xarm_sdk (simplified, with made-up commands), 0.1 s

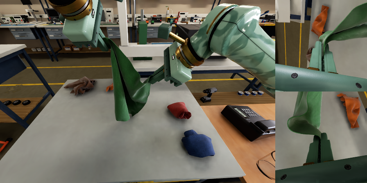R 497 -71 1074, 37 53 -76, 93 -15 35, 2. L 537 81 1172, 61 -15 -78, -77 10 -63, 2. Base. Head -3 40. Camera 200 -4 1272, 76 -4 -64, -5 -100 0
right.set_servo_cartesian([496.6, -70.7, 1073.6, 155.3, -33.4, 95.0])
right.set_gripper_position(15)
left.set_servo_cartesian([537.1, 80.8, 1172.4, -141.0, -2.9, -99.9])
left.set_gripper_position(15)
base.move(0.0, 0.0, 0.0)
head.move(-2.9, 40.1)

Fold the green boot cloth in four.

right.set_servo_cartesian([496.4, -81.3, 1087.1, 156.0, -25.9, 93.7])
right.set_gripper_position(4)
left.set_servo_cartesian([528.3, 87.8, 1166.3, -144.2, -2.6, -97.7])
left.set_gripper_position(0)
